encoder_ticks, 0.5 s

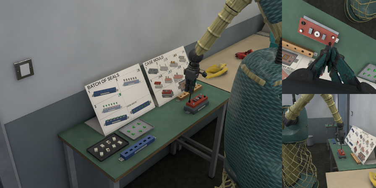R joints 133 5 22 113 -46 -25 25, 681 -56 149, 8 4 -100, -48 88 0, 5. Torso joints 708. Base. Camera -655 904 1058, 78 -37 -50, -43 -90 0
3558,2101,2300,3328,1525,1765,2333,5,708,0,0,2048

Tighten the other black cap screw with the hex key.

3599,1948,2200,3317,1831,1789,2840,33,707,0,0,2048
